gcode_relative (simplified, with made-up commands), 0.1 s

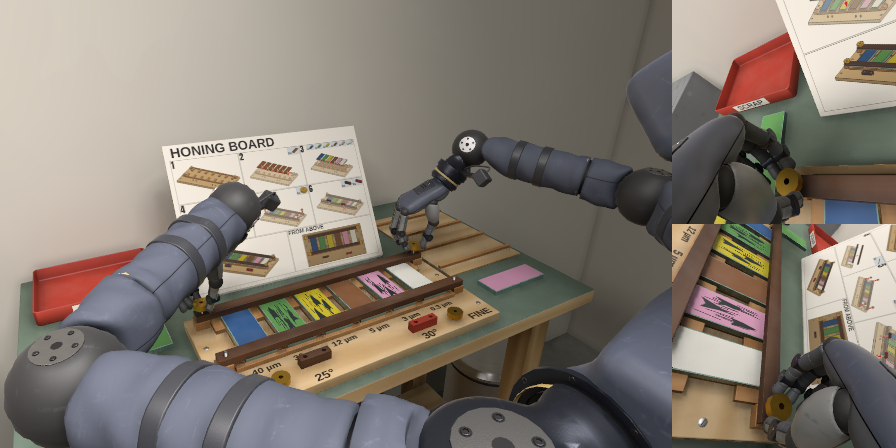R 655 -144 49, 0 1 -100, 30 95 1, 20, tips 15 28 124, 21 63 125, 4 62 126, -12 57 121, -28 60 109. L 633 297 49, 0 0 -100, -85 -53 0, 20, tips 15 -29 124, 22 -65 125, 4 -64 125, -13 -60 121, -28 -62 109. Base. Camera -65 405 496, 81 -41 -41, -45 -89 1

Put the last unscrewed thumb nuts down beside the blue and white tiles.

T1 G91 G1 X-0.2 Y-0.3 Z0.9 A-0.1 B0.0 C6.1 S5.4
T2 G91 G1 X0.1 Y0.1 Z0.7 A0.1 B-0.1 C6.2 S4.9
